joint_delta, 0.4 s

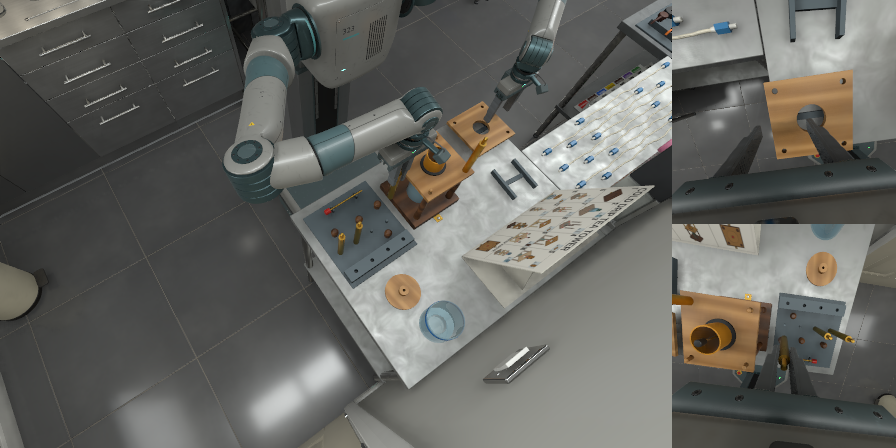R joints 104 38 -88 120 -75 94 -98, 497 -148 1058, 0 0 -100, 0 -100 0, 18. L joints 94 77 -107 132 -98 79 -124, 417 397 872, 0 0 -100, 0 -100 0, 82. Torso joints 684. Base. Camera 805 -566 1901, -31 23 -92, 56 83 2

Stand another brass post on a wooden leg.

R582388543444602526574491 L500501500500500500500500 B500500500
